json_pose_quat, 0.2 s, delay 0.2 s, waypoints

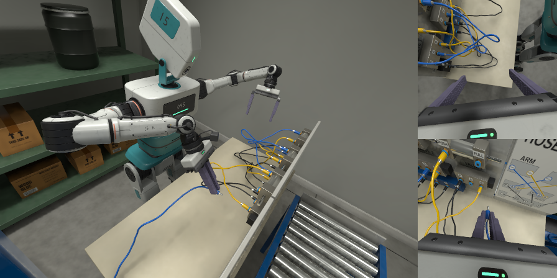R 503 -175 224, 55 12 -82, 20 -98 0, 12. L 381 409 255, 11 -39 -91, -96 -28 0, 128. Base. Camera 703 -580 764, -44 68 -59, 77 62 14
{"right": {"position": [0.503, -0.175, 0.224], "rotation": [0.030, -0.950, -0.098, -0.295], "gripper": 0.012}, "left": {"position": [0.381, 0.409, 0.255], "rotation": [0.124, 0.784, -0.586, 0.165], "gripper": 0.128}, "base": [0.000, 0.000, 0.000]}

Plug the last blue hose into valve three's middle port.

{"right": {"position": [0.503, -0.078, 0.221], "rotation": [0.016, -0.954, -0.052, -0.296], "gripper": 0.000}, "left": {"position": [0.382, 0.409, 0.255], "rotation": [0.125, 0.785, -0.585, 0.164]}}
